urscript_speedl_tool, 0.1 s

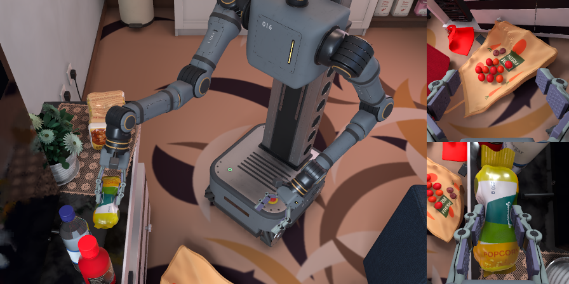R -264 990 688, -17 81 -56, -98 -22 -2, 41. L 210 1189 743, -66 61 -44, -36 26 90, 106. Camera 1682, 3 74 68, 100 -3 0

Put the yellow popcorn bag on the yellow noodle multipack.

speedl(in_tool([-0.136, -0.010, -0.175, -0.26, -0.13, 0.45]), a=5) # right
rq_move(161) # right
speedl(in_tool([0.000, 0.000, 0.000, 0.00, 0.00, 0.00]), a=5) # left
rq_move(0) # left
